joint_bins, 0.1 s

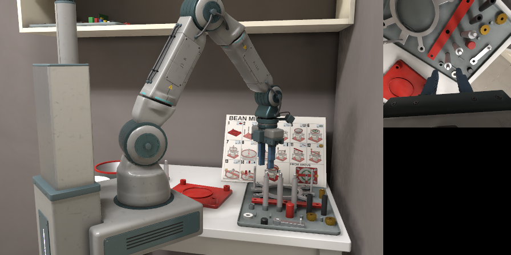R joints 16 22 11 117 -6 42 7, 489 -51 167, 0 0 -100, -15 -99 0, 36. Torso joints 488. Base. Camera -401 -861 495, 58 80 -17, 81 -59 0

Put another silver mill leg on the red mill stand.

128 129 128 127 128 128 128 83 128 128 128 128
